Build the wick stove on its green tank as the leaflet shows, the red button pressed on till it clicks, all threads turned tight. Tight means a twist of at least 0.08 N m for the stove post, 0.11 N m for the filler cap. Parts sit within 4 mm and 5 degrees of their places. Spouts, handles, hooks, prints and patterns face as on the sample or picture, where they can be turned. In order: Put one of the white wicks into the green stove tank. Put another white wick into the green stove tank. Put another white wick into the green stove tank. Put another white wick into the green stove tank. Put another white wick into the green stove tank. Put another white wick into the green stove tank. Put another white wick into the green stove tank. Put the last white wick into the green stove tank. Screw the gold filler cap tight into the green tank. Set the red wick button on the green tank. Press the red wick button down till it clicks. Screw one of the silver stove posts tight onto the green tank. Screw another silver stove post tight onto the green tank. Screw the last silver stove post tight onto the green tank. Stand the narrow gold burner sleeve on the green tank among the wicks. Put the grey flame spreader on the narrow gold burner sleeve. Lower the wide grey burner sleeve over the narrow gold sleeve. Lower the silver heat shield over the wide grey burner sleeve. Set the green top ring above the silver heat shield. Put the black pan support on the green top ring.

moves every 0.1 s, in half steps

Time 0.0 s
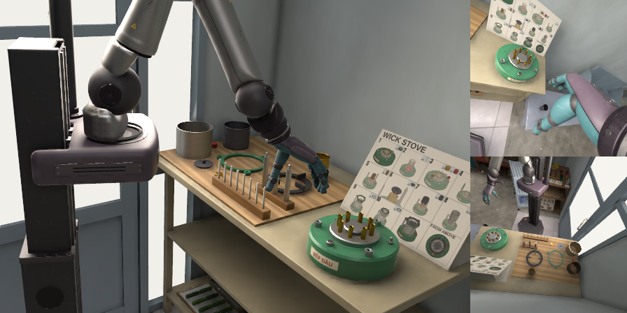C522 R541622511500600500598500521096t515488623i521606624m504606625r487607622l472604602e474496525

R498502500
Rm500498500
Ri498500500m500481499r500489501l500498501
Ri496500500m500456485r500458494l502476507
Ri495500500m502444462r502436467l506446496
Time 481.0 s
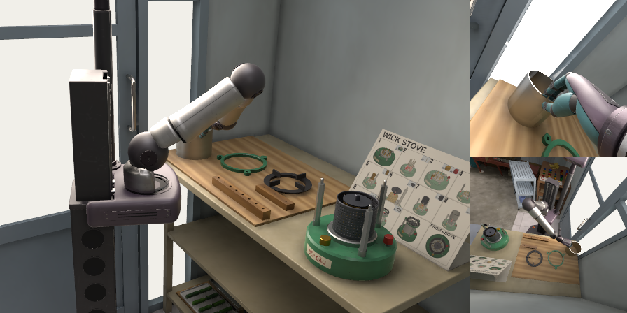C522 R477666718480586546466450579001t515539625i524555626m506555626r490540566l478539559e514585603

Rt503521491i497488495m499491494l501501497
Rm499491495r500500497
Rr500500497l501501498
Ri497489496l500500498
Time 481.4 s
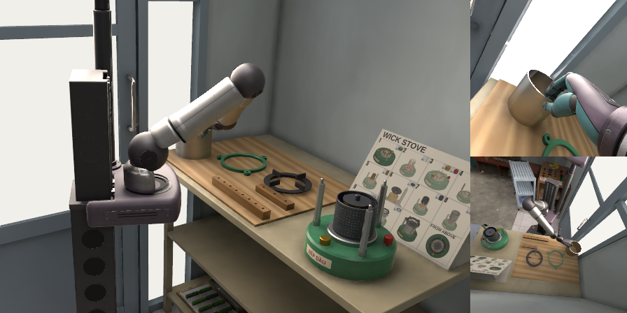C522 R477666718480587546466450579000t515540624i524554625m506555625r490540562l479540556e514585603

Rr500500497l500500498
hold
R498496498r500501497l500501498
R498482498
R501464496
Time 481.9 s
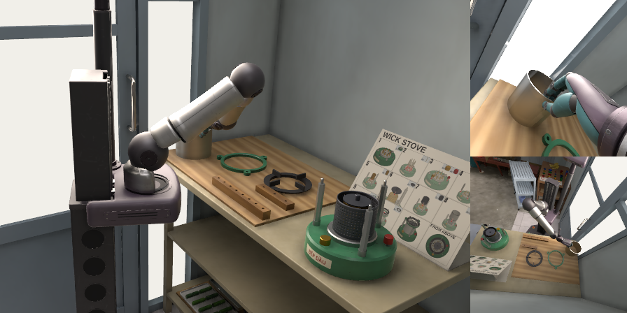C522 R477666718480587546466450580000t515540624i524554626m506555625r490540559l478541553e513584603

R510446490500504500500r500501498l500501498
R528434481502510500500
R560436465502518500500
R590442448502524500500m500490495r499501499e443442436
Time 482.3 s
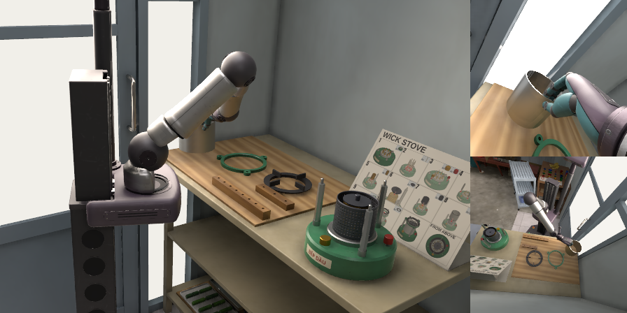C522 R480658716481587546468450580000t514540624i524554626m506555625r490541557l478542551e506576598

R610454436502526500500e446448434
R622462428502528500500e449456437
R623468424504528501500e453466440
R625468420504530501500e454470444
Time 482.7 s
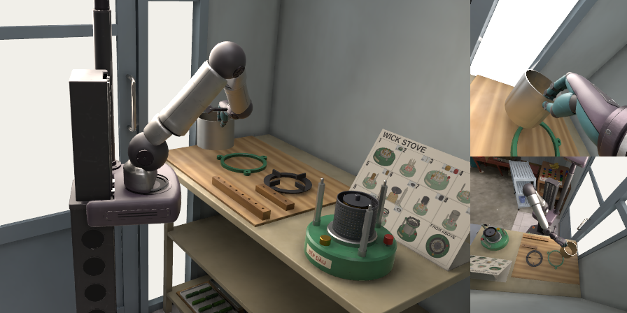C522 R497650707488586549480449584000t514540624i524553626m507555626r490542556l478542551e498568588

R622470418502530500500e453472448
R621468413502530500500e454474454
R615468410502530500500
R614468406502528500500
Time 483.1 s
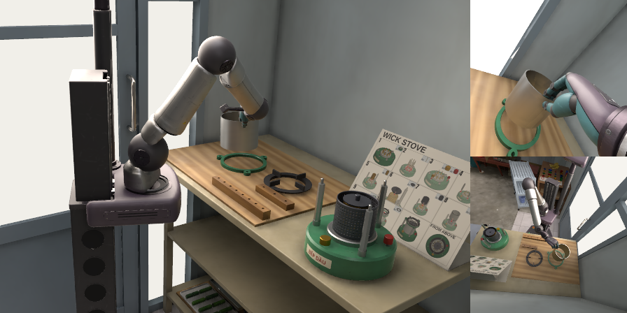C522 R520645693497586552496448585000t514540624i524553626m507555626r490542556l478542551e491564580

R609466401502528500500t504519492m498489494r500501500
R608468397502528500500
R602466394502530500500
R599466391502530498500
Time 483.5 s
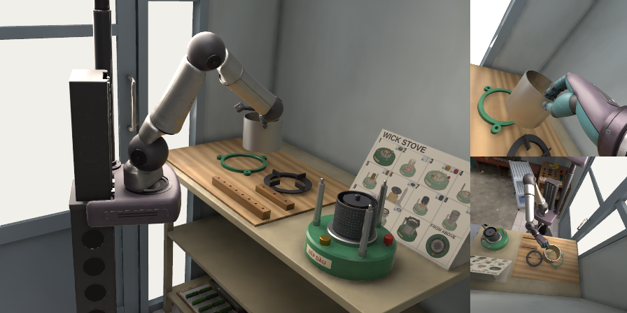C522 R535640679504585552507448585000t514540624i524553626m506555625r490543556l478542551e484561575

R594466386502530498500
R588466383502530498500
R582464380502528500500
R579466377502528500500
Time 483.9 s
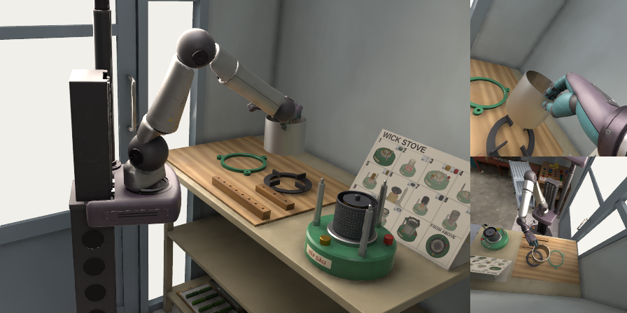C522 R552634659514585551523447582000t514540624i524553626m506555625r490543556l478542551e478559572

R573464374502528498500
R568466369502530498500
R561466365502530498500
R555464364502530498500
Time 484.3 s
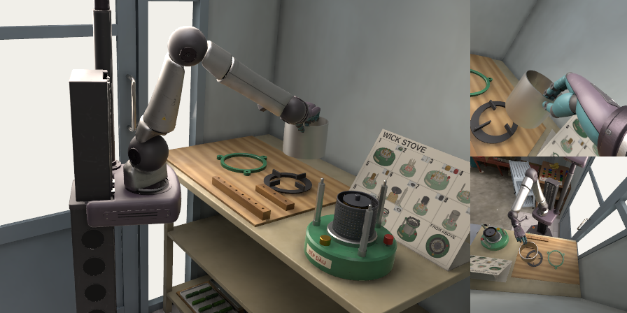C522 R564628639522584549535446577000t514540624i524553626m506555625r490543556l478542551e473558570

R549466361502530498500
R544466360502530498500
R538466359502530498500
R532466357502528498500
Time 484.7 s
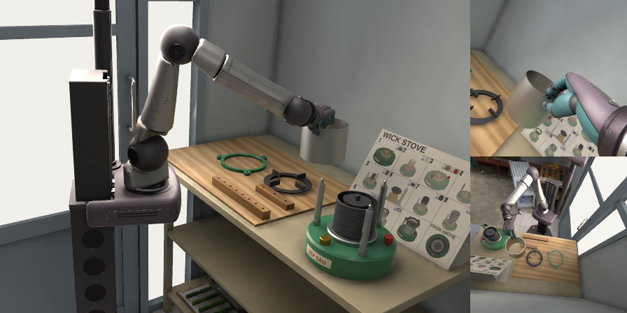C522 R572623617530584545547445570000t514540624i524553626m506555625r490543556l478542551e468557568

R526466356502528498500
R520466353502528498500
R516468352502530498500
R510468353502530498500
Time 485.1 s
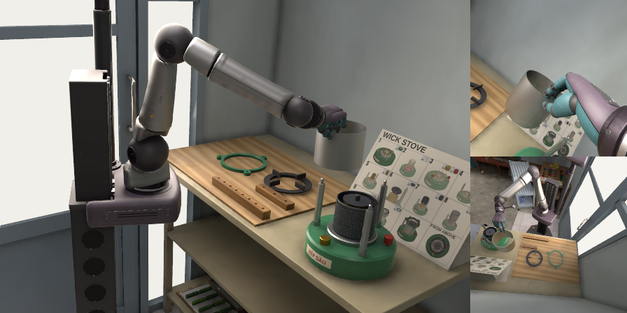C522 R576618596536583542555445562000t514540624i524553626m506555625r490543556l478542551e465556567

R504468352502530498500
R500468353500530498500
R496472353500528498500
R493478356500528498500
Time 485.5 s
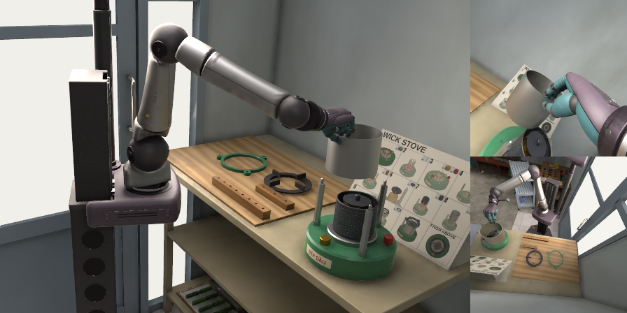C522 R578612570544583535566444551000t514540624i524553626m506555625r490543556l478542551e462556565

R492498374500526498500
R492518396502522498500
R493534431500516498500
R495540462500512498500
